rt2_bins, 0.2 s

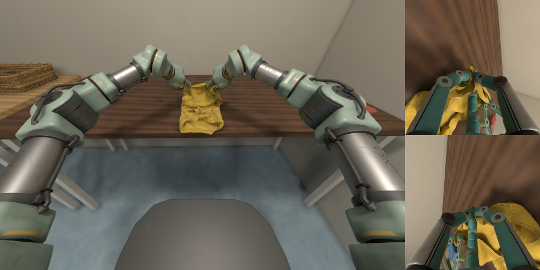R 786 -54 889, 75 31 -59, -64 14 -75, 1, tips 0 -3 146, 6 6 148, -12 7 144. L 785 87 889, 75 -30 -59, 64 15 75, 4, tips 0 8 147, 9 -6 147, -10 -5 146. Base. Head 0 40. Camera 111 0 1132, 76 0 -65, 0 -100 0

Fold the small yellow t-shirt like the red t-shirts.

0 120 128 127 128 128 128 176 128 128 128 128 128 128 128 128 128 120 128 127 128 128 128 178 128 128 128 128 128 128 128 128 128 128 128 128 128 128
